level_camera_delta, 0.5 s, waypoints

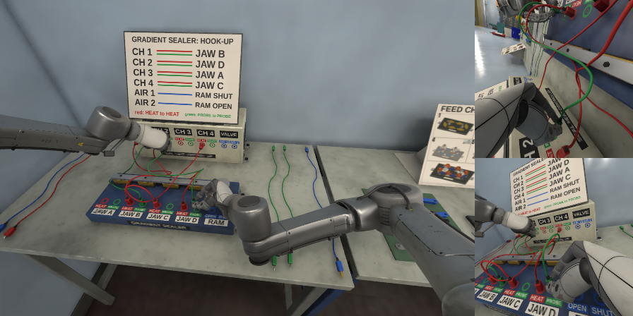R -123 494 359, -76 64 8, 10 0 99, 0, tips 17 40 134, 17 61 135, 7 48 68, -11 46 60. L -284 479 601, -6 75 66, -98 -17 10, 0, tips 17 -39 133, 18 -60 135, 7 -49 67, -11 -47 60. Base. Head 0 41. Camera 583, 0 66 75, 100 0 0

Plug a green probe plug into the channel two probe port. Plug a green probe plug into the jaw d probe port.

R501501502t505538480i508463478m500500500r500499501 L502501501500500500500t503484494i503517492m500500500r499500499
